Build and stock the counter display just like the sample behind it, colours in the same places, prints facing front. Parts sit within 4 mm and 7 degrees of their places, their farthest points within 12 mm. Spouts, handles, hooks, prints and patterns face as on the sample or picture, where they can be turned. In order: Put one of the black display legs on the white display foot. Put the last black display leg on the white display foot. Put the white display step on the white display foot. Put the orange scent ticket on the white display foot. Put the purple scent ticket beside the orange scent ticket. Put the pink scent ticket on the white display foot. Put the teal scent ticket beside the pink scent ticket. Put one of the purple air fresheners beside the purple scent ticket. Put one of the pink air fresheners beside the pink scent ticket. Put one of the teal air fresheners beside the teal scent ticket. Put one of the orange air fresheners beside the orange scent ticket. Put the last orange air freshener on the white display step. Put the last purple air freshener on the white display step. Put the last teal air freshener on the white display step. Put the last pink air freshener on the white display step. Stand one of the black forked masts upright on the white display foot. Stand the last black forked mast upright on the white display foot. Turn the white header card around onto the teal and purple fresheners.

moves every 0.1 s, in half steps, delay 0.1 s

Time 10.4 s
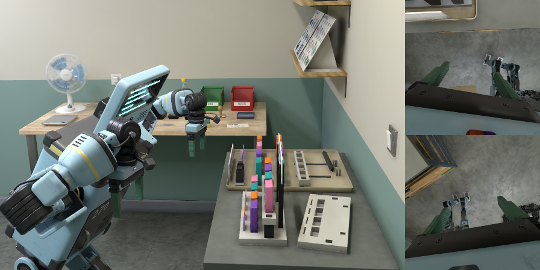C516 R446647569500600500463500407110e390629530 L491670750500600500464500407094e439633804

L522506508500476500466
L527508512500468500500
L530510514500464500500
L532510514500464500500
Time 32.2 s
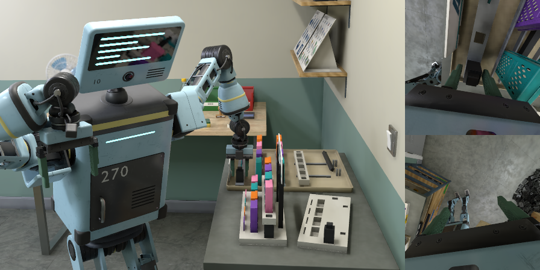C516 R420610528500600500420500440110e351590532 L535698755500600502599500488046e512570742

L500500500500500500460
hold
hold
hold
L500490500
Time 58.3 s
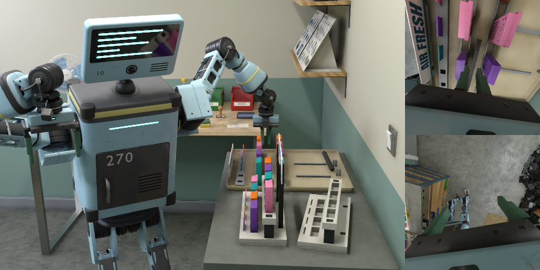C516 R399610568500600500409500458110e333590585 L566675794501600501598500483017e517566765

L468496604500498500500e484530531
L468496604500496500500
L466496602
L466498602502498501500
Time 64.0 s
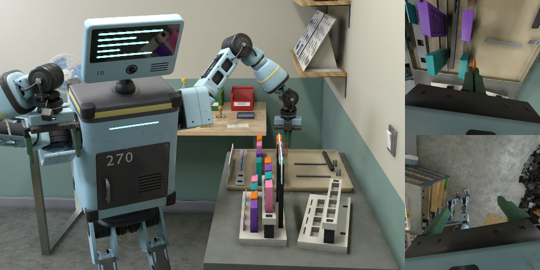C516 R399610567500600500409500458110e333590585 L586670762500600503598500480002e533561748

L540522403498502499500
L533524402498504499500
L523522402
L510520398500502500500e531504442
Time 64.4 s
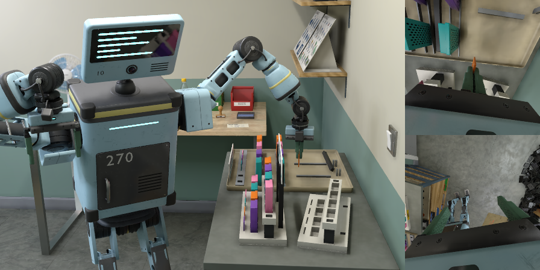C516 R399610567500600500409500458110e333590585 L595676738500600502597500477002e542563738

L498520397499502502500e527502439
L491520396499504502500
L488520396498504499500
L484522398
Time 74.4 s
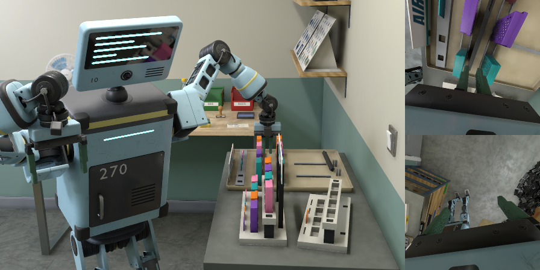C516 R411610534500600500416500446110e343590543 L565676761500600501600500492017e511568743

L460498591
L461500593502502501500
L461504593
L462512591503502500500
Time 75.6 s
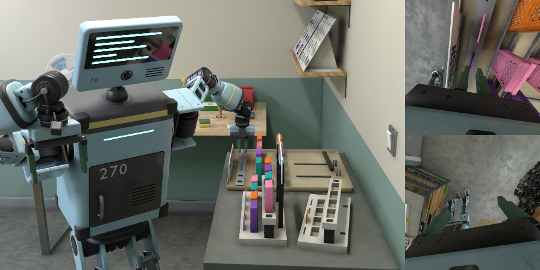C516 R411610534500600500416500446110e343590543 L542691812500600501599500489017e497597763

hold
hold
hold
L502500501500502500500
hold
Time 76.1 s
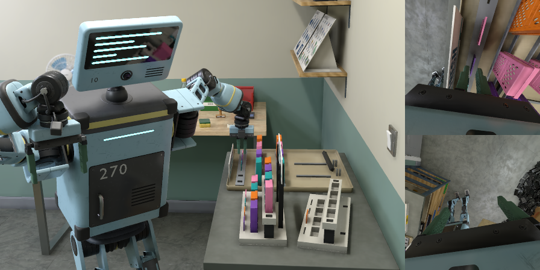C516 R411610534500600500416500446110e343590543 L542692813500600502599501489017e497598763

hold
hold
L500508500
L500518500
L502530501
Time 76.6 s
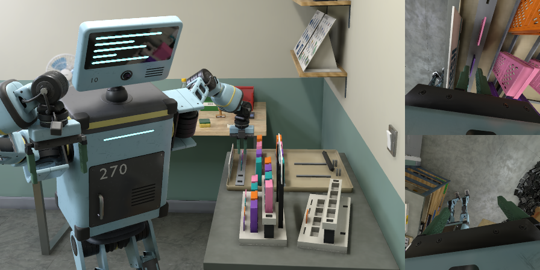C516 R411610534500600500416500446110e343590543 L542693813500600502599501488017e497599763

L502538501
L500532500
L498520499
L500510500
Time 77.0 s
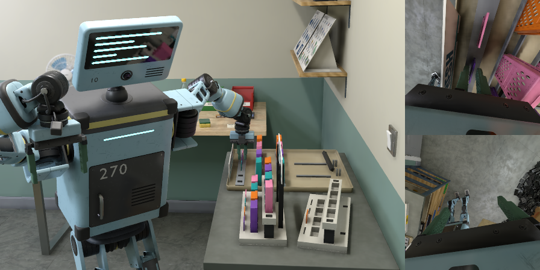C516 R411610534500600500416500446110e343590543 L542700814500600502599501488017e498604764

hold
hold
L500500500500500500483
hold
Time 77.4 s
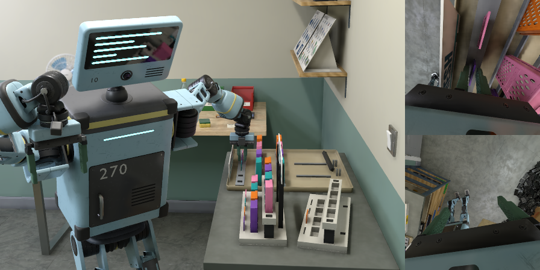C516 R411610534500600500416500446110e343590543 L542701814500600502599501488017e498605764

hold
hold
hold
hold
L500488500
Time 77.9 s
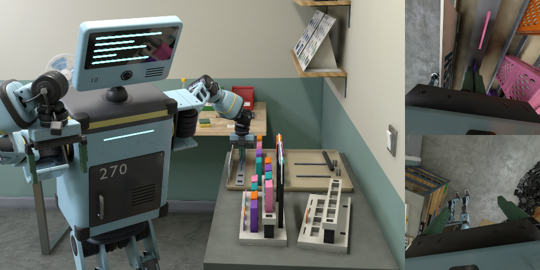C516 R411610534500600500416500446110e343590543 L542701814500600502599501488002e498605764

L501472498
L501454496
L505438491
L518428476500502500500
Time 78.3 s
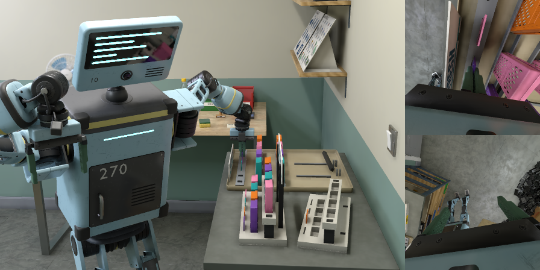C516 R411610534500600500416500446110e343590543 L542694813500600502599501488002e497601764

L529422459
L537420447500502500500
L542422441
L548434431497502500500
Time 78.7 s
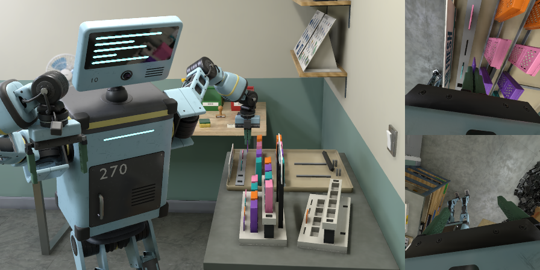C516 R411610534500600500416500446110e343590543 L548679805500600503599501487002e497586759

L554450423497504500500e527448465
L560472417
L563490412500502500500
L565500411500504500500
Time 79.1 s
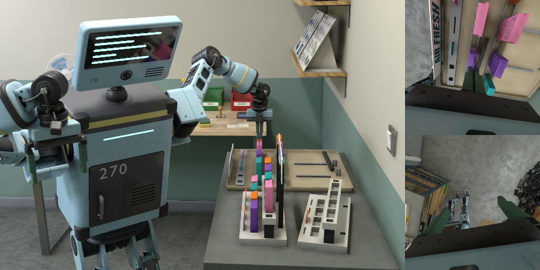C516 R411610534500600500416500446110e343590543 L560668789500600502599501485002e503574752

L563504412
L562506411498502499500
L563506412498502499500
L563508412500504500500
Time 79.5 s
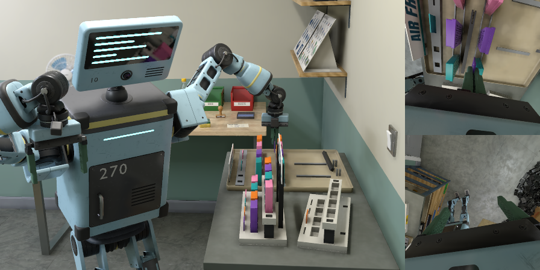C516 R411610534500600500416500446110e343590543 L575668767500600502599500483002e513571745

L563508412500504500500
L562508411
L560510410498502499500
L551512405498504499500
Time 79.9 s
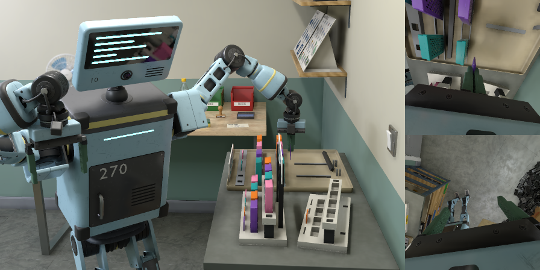C516 R411610534500600500416500446110e343590543 L588670750500600502598501481002e524572738

L538514402
L515514398500504500500
L496512392
L485510393500504500500
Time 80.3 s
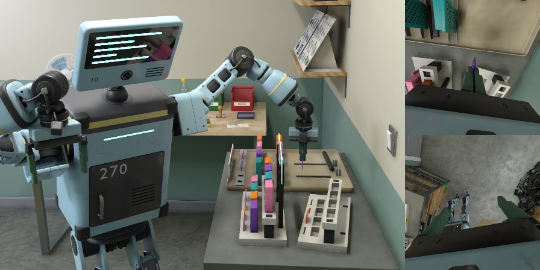C516 R412610534500600500416500446110e343590543 L596674725500600502598501478002e533573731

L482510394
L480512394498502499500e519484453
L480512394498504499500
L480512394
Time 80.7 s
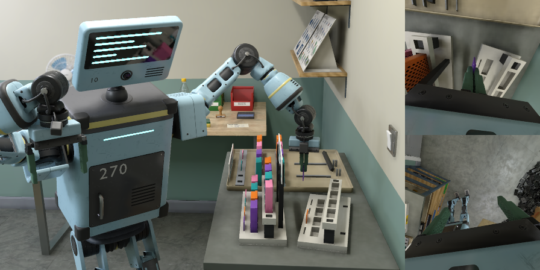C516 R411610534500600500416500446110e343590543 L593676704500600502597500476002e537569721

L481512392500502500500
L480512394500504500500
L480512394
L481512392
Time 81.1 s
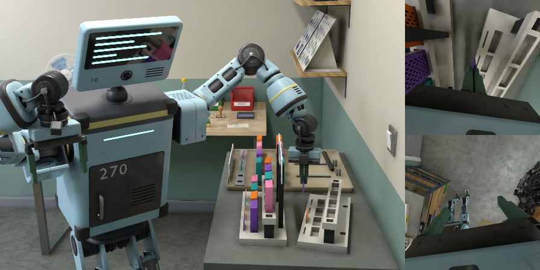C516 R411610534500600500416500446110e343590543 L588679678501600502596500474002e542568709

L481512392499504502500e521502429
L480510394
L481512395498502499500e519514435
L483516405498502499500e520522449
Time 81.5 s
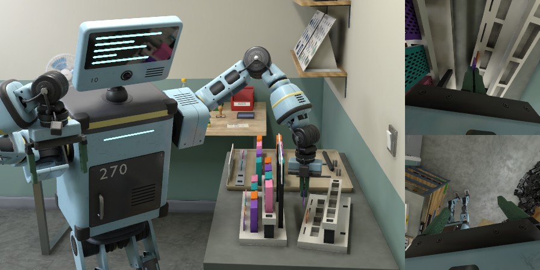C516 R411610534500600500416500446110e343590543 L584681654500600502596500472002e547569693

L486522420e521528460
L490536444498502499500e523536470
L494550466e522538471
L497546485e516532474
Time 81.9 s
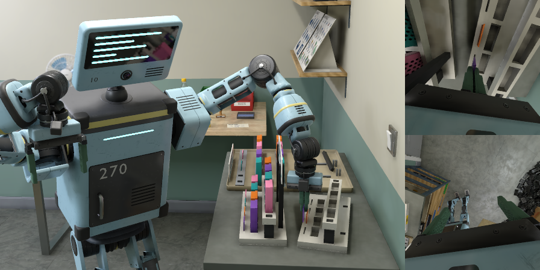C516 R411610534500600500416500446110e343590543 L581688639501600501596499471002e552575683

L500532494e509518484
L500516500e504508493
Le500500500
hold
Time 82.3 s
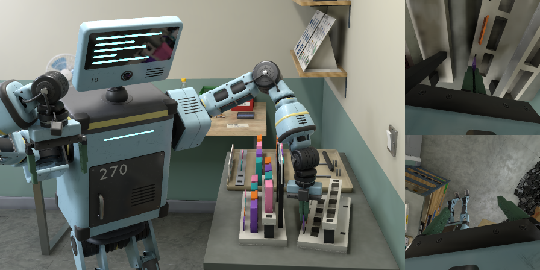C516 R411610534500600500416500446110e343590543 L581694637501600501596499471002e554580679

L502500501
hold
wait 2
L504504501
L507506504
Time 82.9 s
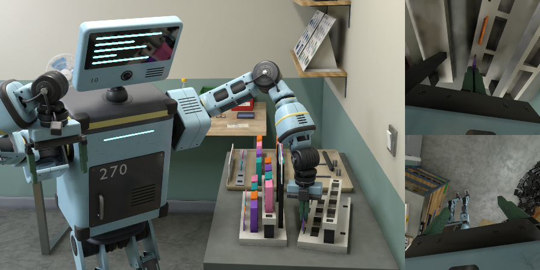C516 R411610534500600500416500446110e343590543 L581694637501600501596499471002e554580680

hold
L502502501
hold
hold
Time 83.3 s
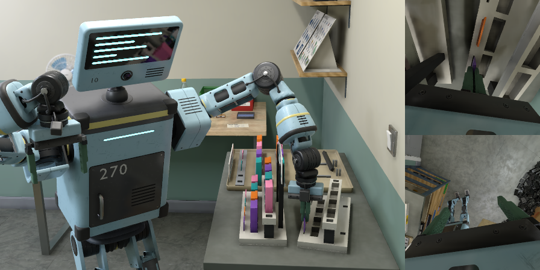C516 R411610534500600500416500446110e343590543 L582695638501600501596499471002e555581680

hold
L500502500
L498506499
L498510499
L500510500
L500510500
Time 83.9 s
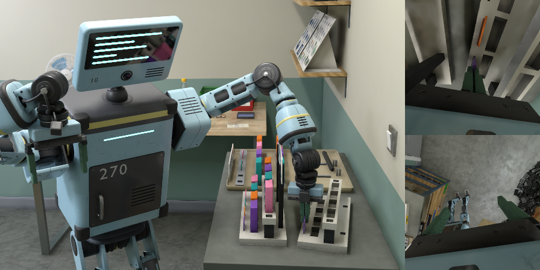C516 R411610534500600500416500446110e343590543 L582696638501600501596499471002e555581679

L500510500
L500510500
L500510500
L500512500
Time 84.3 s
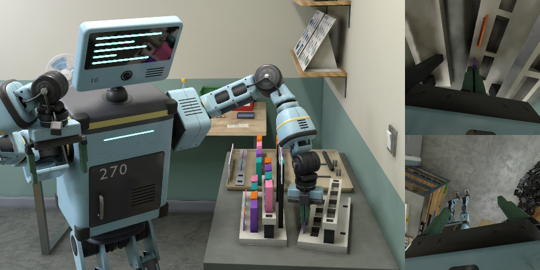C516 R411610534500600500416500446110e343590543 L582698638501600501596499470002e556583678

L500512500
L500510500
L500508500
L500508500
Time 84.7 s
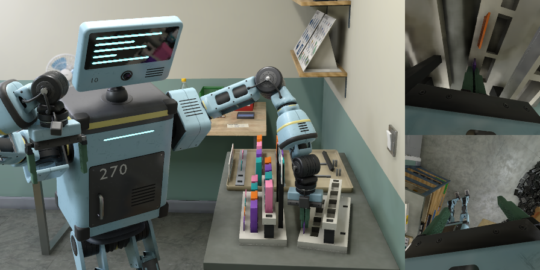C516 R411610534500600500416500446110e343590543 L582701638501600501596499471002e556584677

hold
hold
hold
L500500500
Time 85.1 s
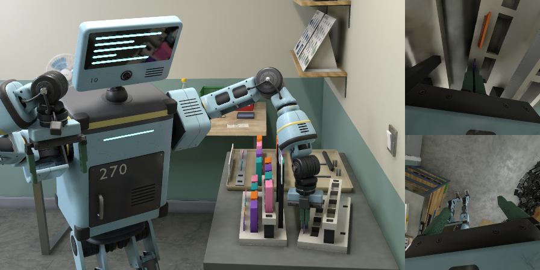C516 R411610534500600500416500446110e343590543 L582701638501600501596499470002e557585677

hold
hold
hold
L500500500500500500511
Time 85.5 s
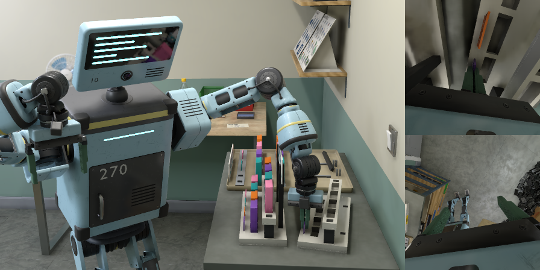C516 R411610534500600500416500446110e343590543 L582701638501600501596499471002e557585677

hold
hold
hold
L500498500500500500504
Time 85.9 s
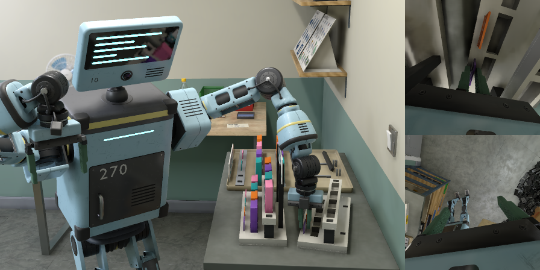C516 R411610534500600500416500446110e343590543 L582701638501600501596499471013e557585677

L500488500
L499476502
L499458507
L503446515502500501500
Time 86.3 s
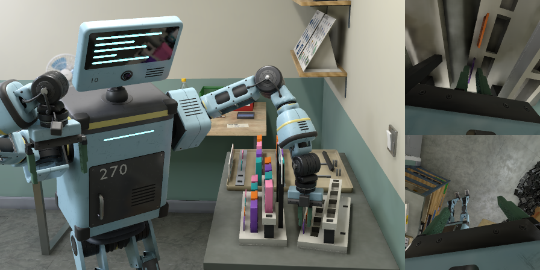C516 R411610534500600500416500446110e343590543 L582699638501600501596499471017e556583678

L505448531
L510460553502498501500
L515476578
L517488595500498500500
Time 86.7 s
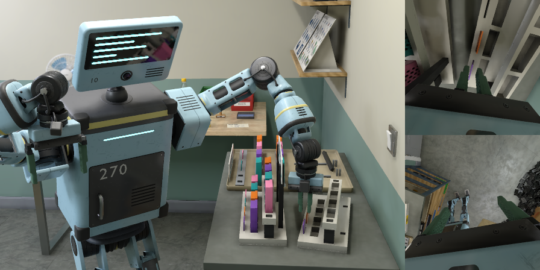C516 R411610534500600500416500446110e343590543 L583689643501600501596500471017e553577688

L519492605500498500500
L520492606500496500500e478492570
L520492606e475492560
L519492608502498501500e475494557
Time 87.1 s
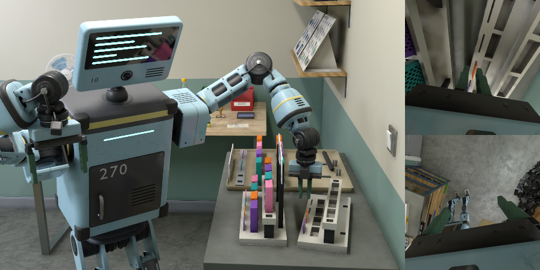C516 R411610534500600500416500446110e343590543 L586686664500600501596500472017e549575706

L519492608502498501500
L519492605501496498500
L517494598
L514492583502498501500
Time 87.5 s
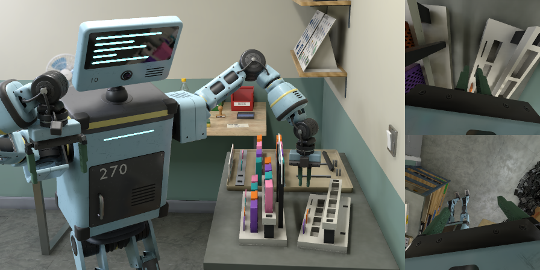C516 R411610534500600500416500446110e343590543 L590684688500600501597500474017e543575718

L512496557502498501500
L507498535
hold
L500500503
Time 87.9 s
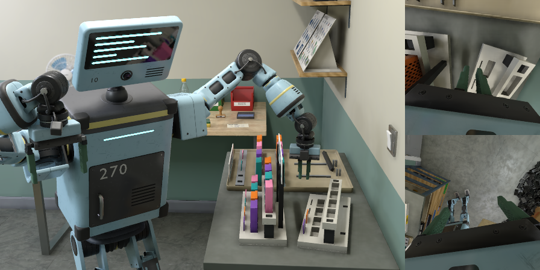C516 R411610534500600500416500446110e343590543 L593683704500600501597501476017e540575724

L500500500
hold
hold
B499501500
B490505499
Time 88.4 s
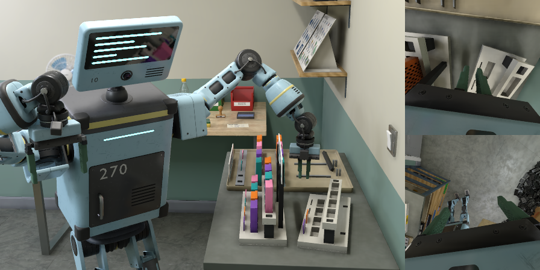C516 R411610534500600500416500446110e343590543 L593683704500600502597501476017e540575724

B477512497
B465518496
B462521496
B467518496
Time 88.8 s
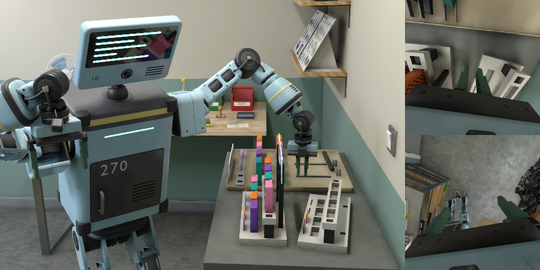C516 R409610546500600500415500447110e342590553 L592683715500600502597501475017e540575732

B481510497
hold
hold
hold
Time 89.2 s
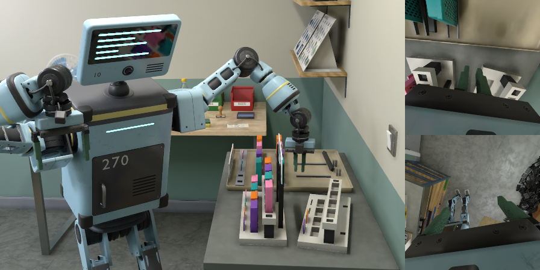C516 R408610555500600499415500447110e340590565 L592683723500600501597500475017e539575743

hold
hold
hold
hold
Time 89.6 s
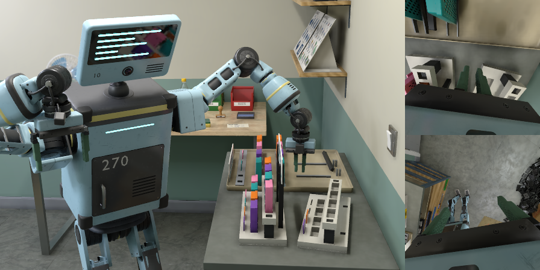C516 R408610555500600500415500447110e340590564 L592683722500600502597500475017e539575742

hold
hold
hold
L495498512
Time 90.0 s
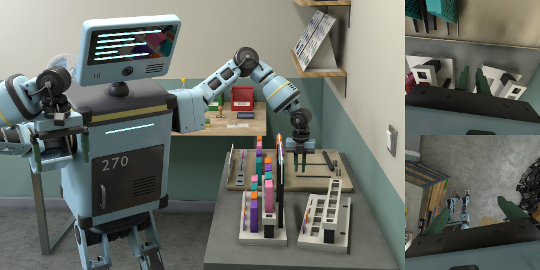C516 R408610555500600500415500447110e340590564 L592683722500600502597501475017e539575742

L491494524
L482488543500498500500
L472482565
L465480583500496500500
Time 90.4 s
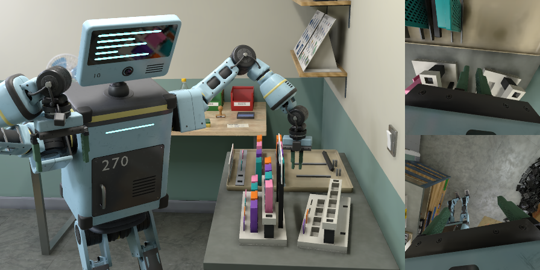C516 R408610555500600500415500447110e340590564 L589681729500600502597501475017e537573744

L462482591
L460486594500496500500
L459490596500496500500
L460494597500496500500
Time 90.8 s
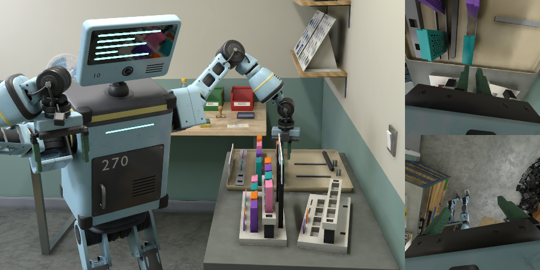C516 R408610555500600500415500447110e340590564 L582678746500600502597500478017e526569752

L460498597
L460498597500496500500
L460498597
L459498596502498501500
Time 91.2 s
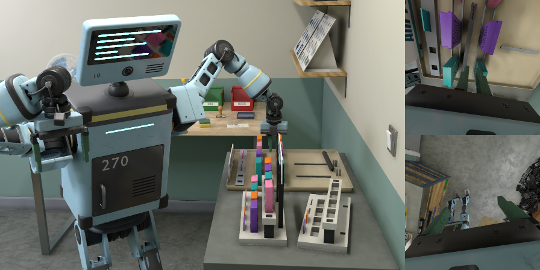C516 R408610555500600500415500447110e340590564 L572677770500600501598500481017e515569761

L460498597502496501500
L460498597500496500500
L460498597500496500500
L459498596
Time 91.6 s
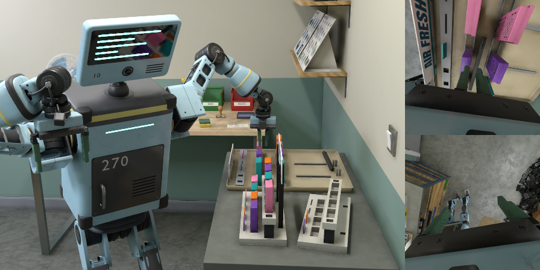C516 R408610555500600500415500447110e340590564 L562676792500600501599500483017e506573768

L460500597502496501500
L461508596
L461520593501496498500
L462538588
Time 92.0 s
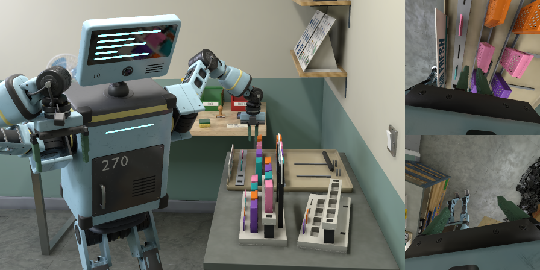C516 R408610555500600500415500447110e340590564 L554676810499600501599501485017e499580775

L466552581502498501500
L473556569502498501500
L481554554
L486540538500498500500
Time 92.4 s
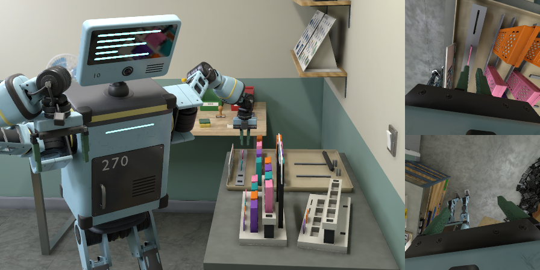C516 R408610555500600500415500447110e340590564 L547686828500600501599501487017e497594781

L492524522
L495510509
hold
hold
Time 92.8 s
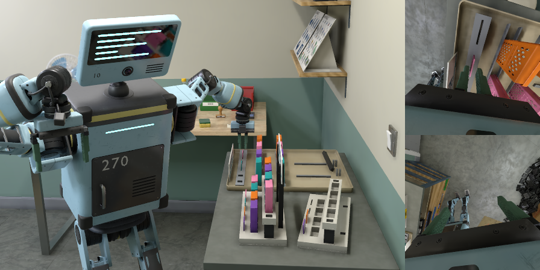C516 R408610555500600500415500447110e340590564 L544693834500600501599501488017e498602783

hold
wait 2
L500508500
L500518500503500500500
L501530498
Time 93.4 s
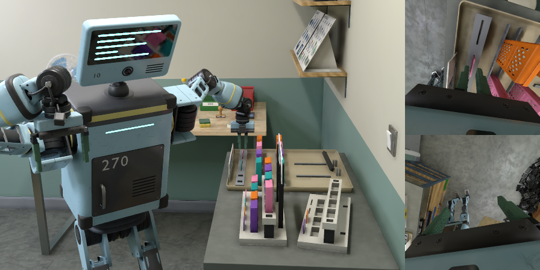C516 R408610555500600500415500447110e340590564 L544693834500600501599501488017e498603783

L501536498
L500530500500498500500
L500520500
L500510500
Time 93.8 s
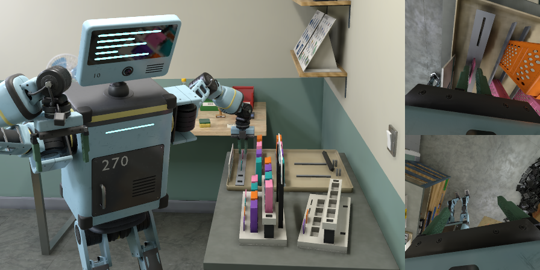C516 R408610555500600500415500447110e340590564 L544700833500600502599501488017e498607783

hold
hold
L500500500500500500483
hold
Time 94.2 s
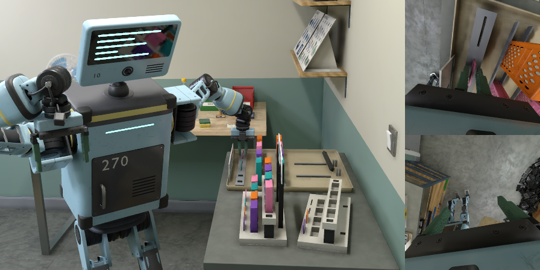C516 R408610555500600500415500447110e340590564 L544701833500600503599501489017e499607783

hold
hold
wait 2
L500488500
L500474500
